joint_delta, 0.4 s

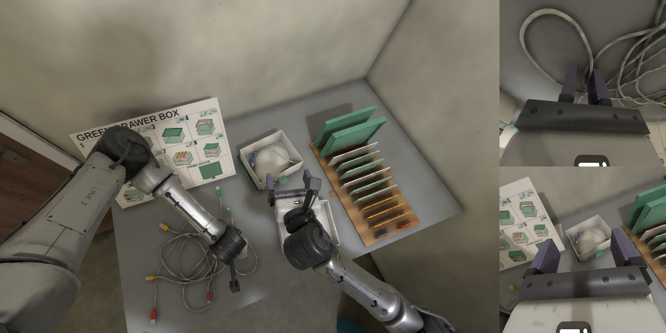R joints 24 27 -62 129 -19 -65 -127, 439 -14 267, 87 39 -32, 41 -91 -1, 85. L joints 63 23 -127 116 42 -65 -51, 252 86 23, 0 0 -100, -27 96 0, 22. Torso joints 576. Base. Head 17 66. Camera 217 18 802, 39 12 -91, 29 -96 0

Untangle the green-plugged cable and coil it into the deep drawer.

L553524516538551491477510 B500500500
